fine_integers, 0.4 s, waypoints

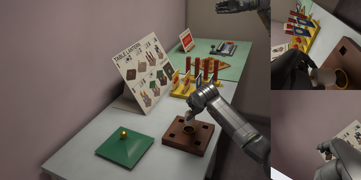R 442 -251 492, 16 99 3, 99 -17 3, 96, tips 15 -12 123, 21 106 124, 4 106 125, -13 107 122, -28 104 102. L 495 217 122, 48 -2 -87, 4 100 0, 24, tips 15 -19 124, 15 -72 125, 7 -45 63, -10 -42 56, -22 -41 51. Base. Camera 288 1020 725, 44 -75 -49, -88 -46 -9
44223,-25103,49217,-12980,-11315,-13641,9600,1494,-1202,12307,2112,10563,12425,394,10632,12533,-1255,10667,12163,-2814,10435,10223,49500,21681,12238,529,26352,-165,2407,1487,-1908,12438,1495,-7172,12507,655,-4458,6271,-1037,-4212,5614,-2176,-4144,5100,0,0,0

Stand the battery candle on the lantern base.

44237,-25126,49208,-12978,-11321,-13646,9600,1492,-1200,12307,2112,10562,12425,393,10631,12533,-1256,10666,12164,-2815,10434,10224,49654,22610,11040,642,26374,-206,882,1603,-3965,12014,1729,-5160,11994,655,-4409,6336,-1066,-4241,5576,-2106,-4059,5173,1,-1,0
